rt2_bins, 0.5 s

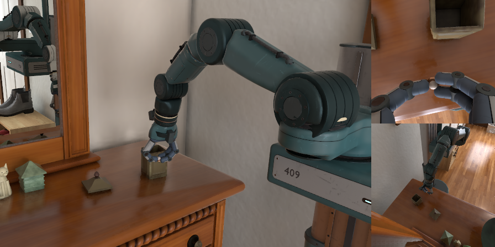R 130 -464 83, -5 -24 -97, -98 20 0, 5, tips 0 -12 108, 10 9 109, -10 7 109. Camera 739 289 484, -65 -70 -29, -74 67 4

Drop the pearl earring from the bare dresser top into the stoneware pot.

0 93 71 137 96 135 129 255 128 128 128 128 128 128 128 128 128
